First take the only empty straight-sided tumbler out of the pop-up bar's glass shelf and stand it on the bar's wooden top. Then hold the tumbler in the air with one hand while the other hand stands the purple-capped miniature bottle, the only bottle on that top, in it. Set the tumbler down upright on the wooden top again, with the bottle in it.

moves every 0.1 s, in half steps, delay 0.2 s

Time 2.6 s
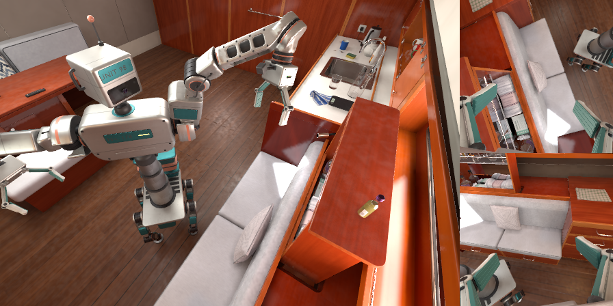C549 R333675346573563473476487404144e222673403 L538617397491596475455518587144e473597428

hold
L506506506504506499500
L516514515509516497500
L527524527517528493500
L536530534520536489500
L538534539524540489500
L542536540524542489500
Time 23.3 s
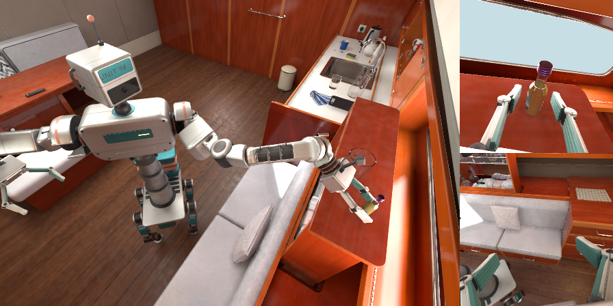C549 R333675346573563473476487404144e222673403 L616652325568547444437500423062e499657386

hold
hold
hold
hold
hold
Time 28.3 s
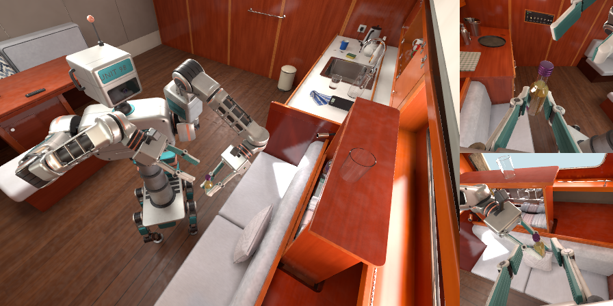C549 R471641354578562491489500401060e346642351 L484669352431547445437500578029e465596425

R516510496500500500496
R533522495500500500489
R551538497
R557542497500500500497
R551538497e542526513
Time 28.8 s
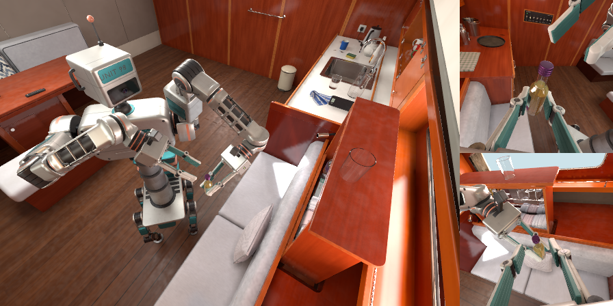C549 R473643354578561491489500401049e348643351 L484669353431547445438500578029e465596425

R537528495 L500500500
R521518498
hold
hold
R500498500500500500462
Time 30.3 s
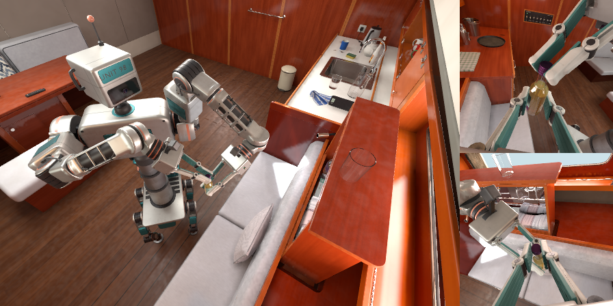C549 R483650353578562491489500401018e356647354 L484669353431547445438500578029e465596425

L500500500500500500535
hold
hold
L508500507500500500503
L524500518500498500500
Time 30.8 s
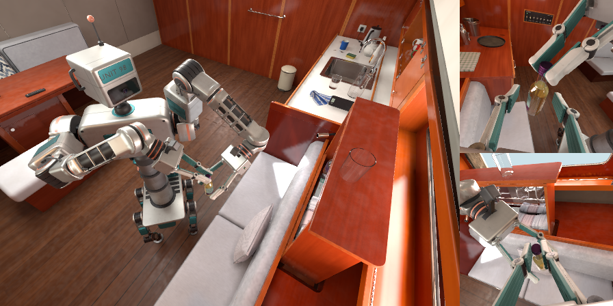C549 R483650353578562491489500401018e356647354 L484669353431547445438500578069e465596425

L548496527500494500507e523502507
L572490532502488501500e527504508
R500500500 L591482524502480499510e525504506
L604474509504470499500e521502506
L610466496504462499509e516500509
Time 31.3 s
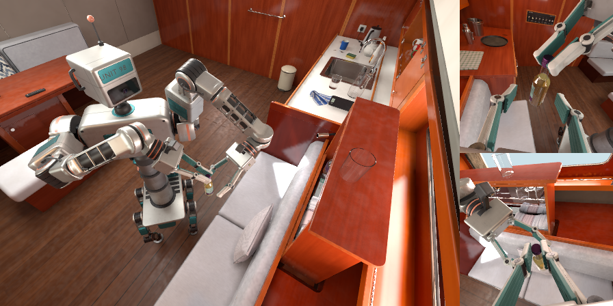C549 R483650353578562491489500401018e356647354 L491668356433547443435500576079e468596426

L610462488504456499500e514496517
L613460486504454499507
L614460489504452499500e507496517
L617460494505452497503e505498512
L618460498505452497500e505498510
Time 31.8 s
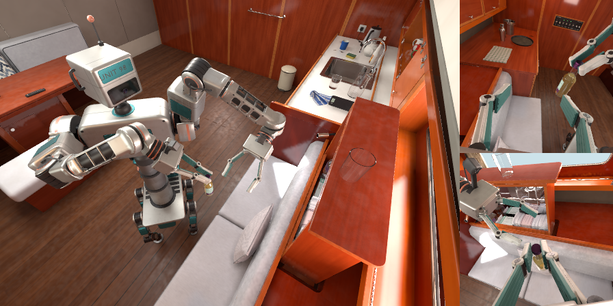C549 R483650353578562491489500401018e356647354 L513661356450549429418498557104e473596428

L620460505505452497500e508498509
L622460512504452499500
L624460519504452499500
L625462523505452497500e513506498
L625460528505452497500e511510485
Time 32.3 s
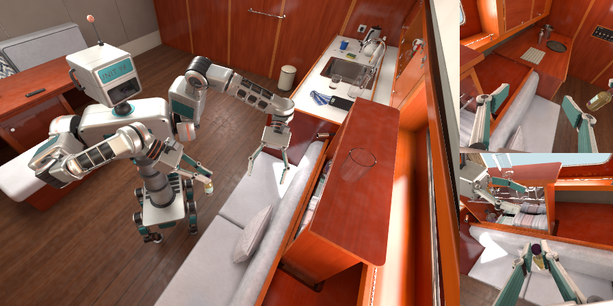C549 R483650353578562491489500401018e356647354 L539653356477553418403497525108e475596431

L624460533503454497500e512514474
L624460540503454497500e515516471
L620462545505454497500
L618462551504454499500
L617462555504454499500
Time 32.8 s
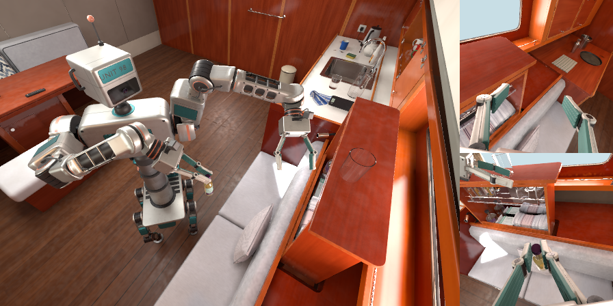C549 R483650353578562491489500401018e356647354 L566644362506556417400498492108e479599427

L615464554502454499500
L613470549503454497500
L607480541503454497500
L598490534502454499500e525528472
L584496526502458499500e523526473
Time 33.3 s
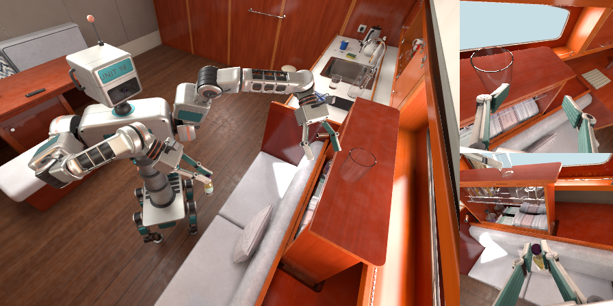C549 R483650353578562491489500401018e356647354 L591637373532558425409499459108e485603424

L566500516501466498500e516522476
L543502509501478498500e510516480
Le504510487
hold
hold
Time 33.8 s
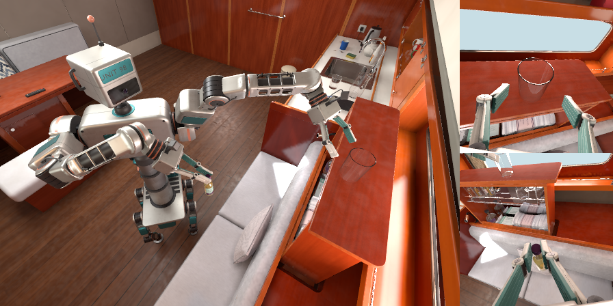C549 R483650353578562491489500401018e356648354 L608635378552559438423500436108e490608419

hold
L510512488
L522524475
L536540459
L545546449
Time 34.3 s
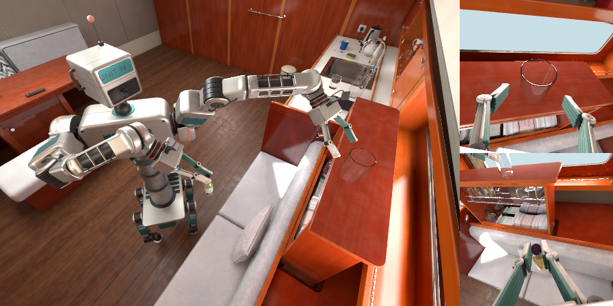C549 R483650353578562491489500401018e356648354 L609636378553559439424500435108e491609418

L547550448
L545548449
L536540459
L526530468
L516516482
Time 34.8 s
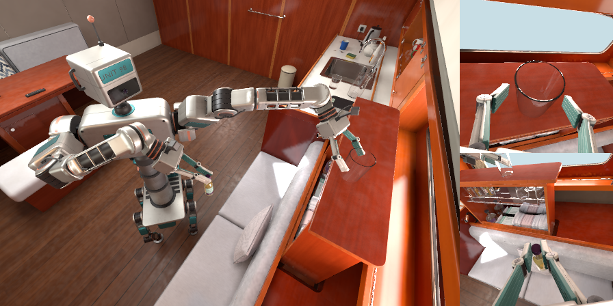C549 R483650353578562491489500401018e356648354 L617645368553559439424500435108e500617415

hold
hold
L500498500498500499460
hold
L500500500
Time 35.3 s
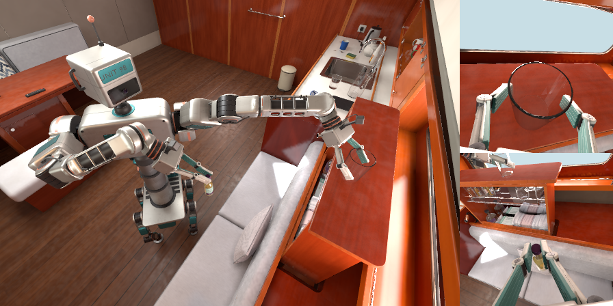C549 R483650353578562491489500401018e356648354 L621649364553559439424500435108e503622413

hold
hold
hold
hold
hold
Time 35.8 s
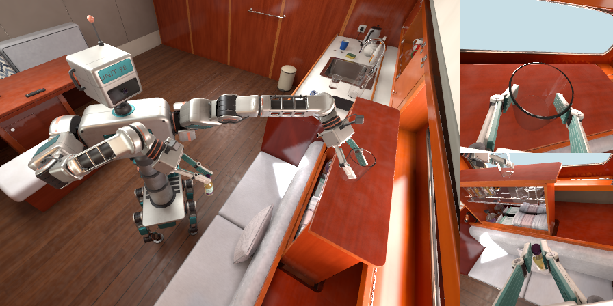C549 R483650353578562491489500401018e356648354 L621649364553558438424500435080e503621413

L493482502
L482468503502504501500
L452458506500512500500
L420464509500522500500e450444520
L389476514500532500500e432430525
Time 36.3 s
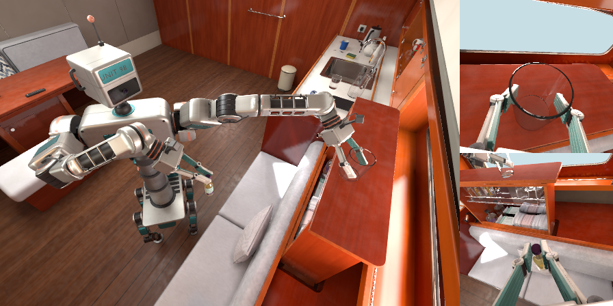C549 R483650353578562491489500401018e356648354 L620647364553559438424500435080e503621414

L373486513500538500500e426430532
L362494512502542501500e427436534
L362502508501544502500e432444538
L363518498501544502500e442454533
L366534486501546502500e451466525
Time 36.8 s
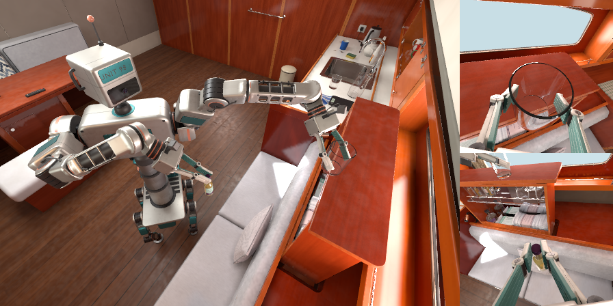C549 R483650353578562491489500401018e356647354 L599642367539558428412500452080e489608418

L373554472501544502500e462478516
L380564461502544501500e475480528
L385572459502542501500e487478542
L386572461500544500500e494482540
L385572467499542502500e497490522
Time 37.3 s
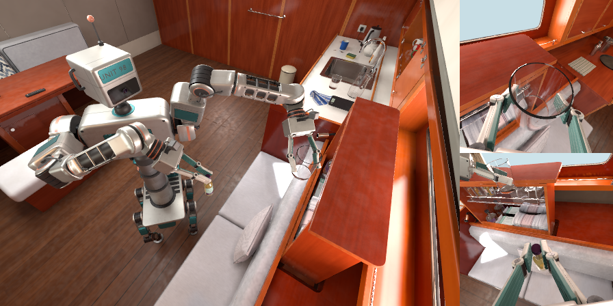C549 R483650353578562491489500401018e356647354 L571650364515558420402500482080e478600424

L383572471501542502500e497496503
L383574473502542501500e495500494
L384574477502544501500e493506481
L384576483500544500500e496510474
L384576490499544502500e500512473
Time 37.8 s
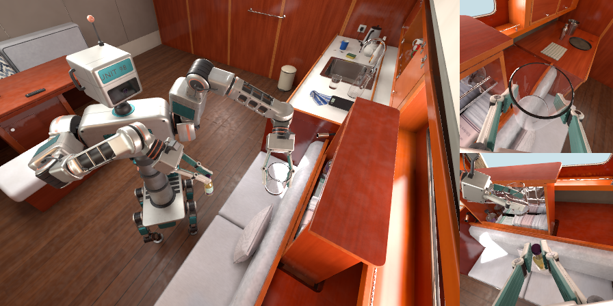C549 R483650353578562491489500401018e356647354 L546665356490559420401500513080e476597428

L385578494500544500500e503510476
L384578498502544501500
L382576502502546501500e498518464
L382574504502546501500
L379566501499546502500e493516467
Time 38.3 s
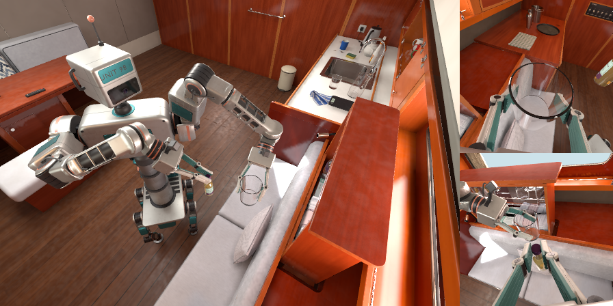C549 R483650353578562491489500401018e356647354 L521682354465559427410501543080e475599423

L378554496500544500500e485510473
L381536493500538500500
L392522490500532500500e473500486
L414512488500524500500e479498494
L440506492500516500500
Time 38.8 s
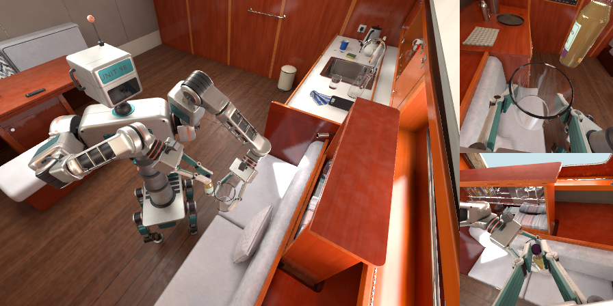C549 R483650353578562491489500401018e356647354 L496695354444559442429500570080e472602416

L468502496500510500500
hold
hold
hold
hold
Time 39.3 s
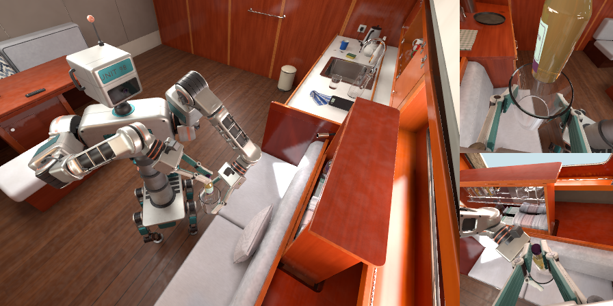C549 R483650353578562491489500401018e356647354 L483697352437559450438500578080e468602415

R500520500
R501542502
R501574502
R503592503 L501500498
R501600502
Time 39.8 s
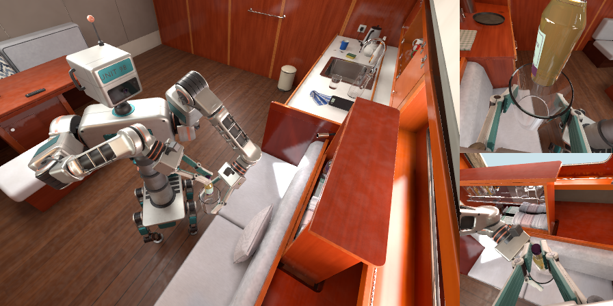C549 R483653353578562491489500401018e356649353 L483697352437559450438500578080e469602415

R501596502
R499578502
R501560504
R501540502
R499528502
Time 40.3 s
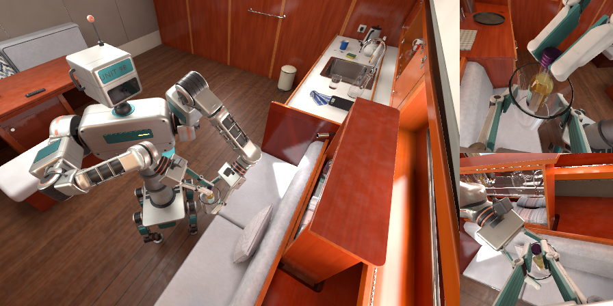C549 R483672353578561491489500401018e353661348 L483697352437559450438500578080e469602415

R500516500
hold
hold
R500500500
hold
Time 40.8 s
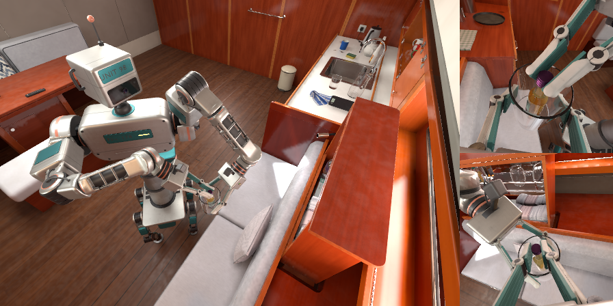C549 R483678354578562491489500401018e353664347 L483697352437559450438500578080e469602415

R498500499500500500526
hold
hold
hold
hold
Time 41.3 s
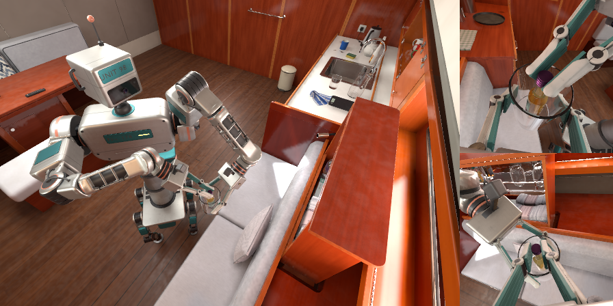C549 R483678354578562491489500401021e353664347 L483697352437559450438500578080e469602415

hold
R500498500
R491488501
R480474502
R463454503
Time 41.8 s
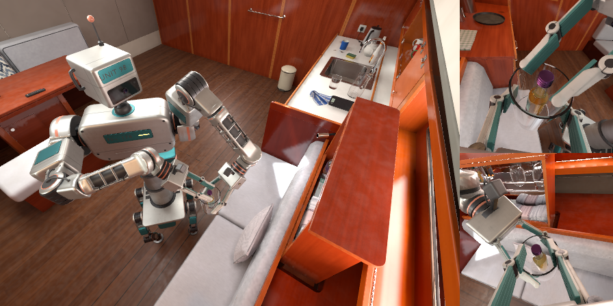C549 R483678354578562491489500401044e353664347 L483697352437559450438500578080e469602415

R450442506e464472489 L502498501500498500500
R437436508e452468485 L518498501500494500500
R426436509e446470484 L537496501500490500500e509504497
R428442509 L560488502500484500500e517504499
R435452507 L576480498500476500500
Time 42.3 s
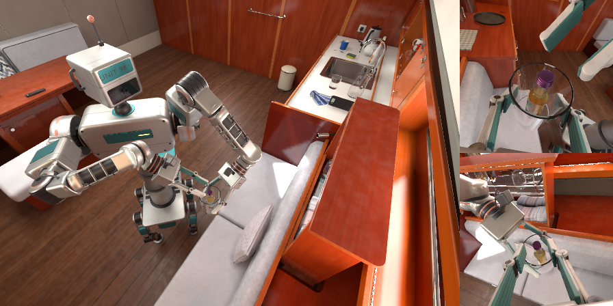C549 R476670355578561491489500401044e347660345 L484697352437559449437500578080e469602415

R452466506 L592462494500468500500
R465476504 L602444489500462500500
R480486502 L607428485500458500500
R491494501 L608422483500456500500
L607420486500456500500e503482539
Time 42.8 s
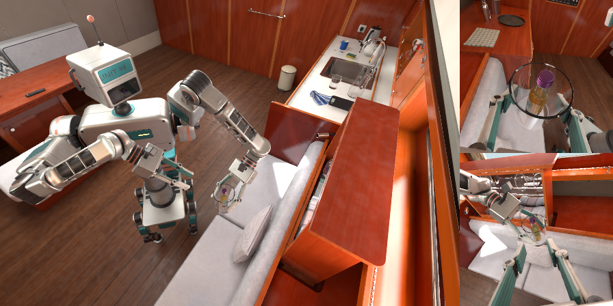C549 R463660356578561491489500401044e337655343 L500691351447559439424500565080e472602417

L610420490500456500500e502484536
L610420496498458499500e501486530
L611422500498458499500e502488528
L610422504499458498500e503490524
L611424507501458498500e502494520
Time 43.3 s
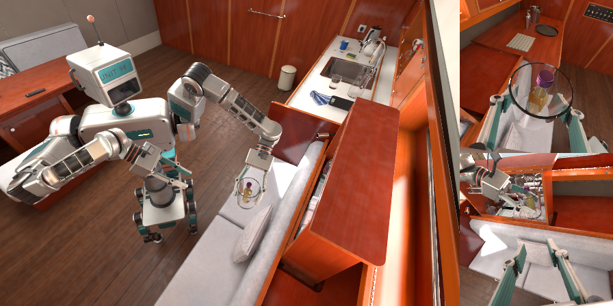C549 R462659356578562491489500401044e336654342 L523675348469559426408499538080e473598424

L609424512500458500500e505494518
L610426517500458500500e508496515
L611426521498458499500e508498509
L611426526499458498500e508502500
L611426527499460498500e510506495
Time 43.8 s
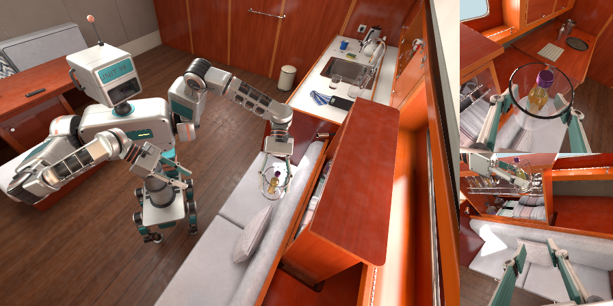C549 R462659356578562491489500401044e336654342 L547659350492559420400499509080e475597428

L610428529500460500500
L614438524500458500500
L619450520500458500500
L627468509499458498500
L629484502499460498500
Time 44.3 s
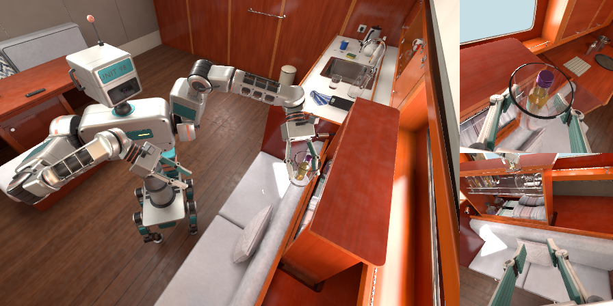C549 R462659356578562491489500401044e336654342 L571643356516559421402499479080e478598427

L629496495499462498500
L624504492499464498500
L609506491499468498500
L592506493499472498500
L567502493498480499500
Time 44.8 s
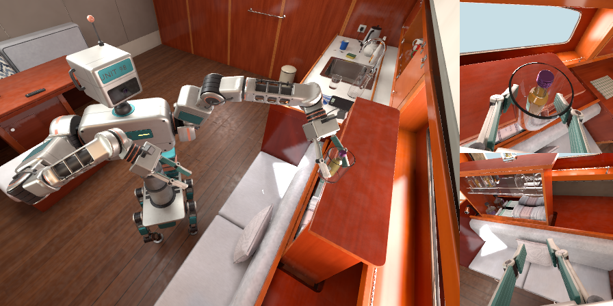C549 R462659356578562491489500401044e336654342 L598640356538559429412500452080e490608419

L547502496498486499500
L526500497500492500500
hold
hold
hold
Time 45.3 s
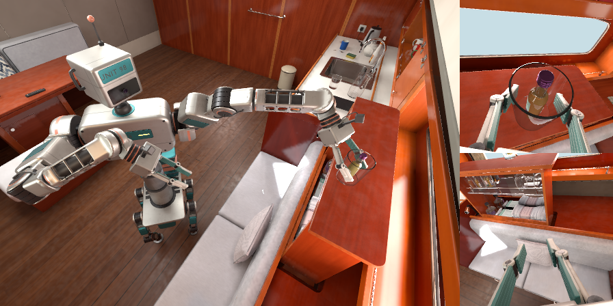C549 R462659356578562491489500401044e336654342 L612641355548559435420500440080e499616415

hold
hold
L505512497
L511524493
L513536491e509510497
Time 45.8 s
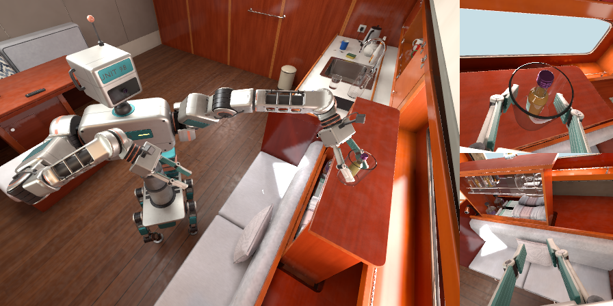C549 R462659356578562491489500401044e336654342 L613641355549559436420500440080e499617415

L512538493e507508498
L507534498
L502526501
L499516502
hold
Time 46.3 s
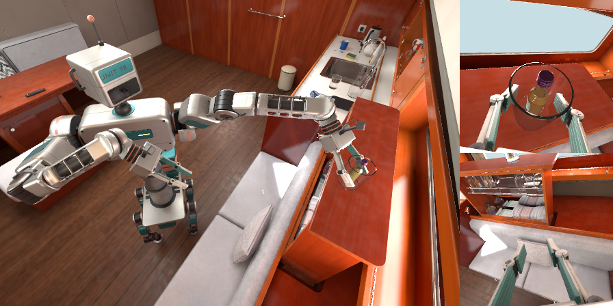C549 R462659356578562491489500401044e336654342 L615647353549559436420500440080e501619414

L498502499
hold
hold
hold
hold
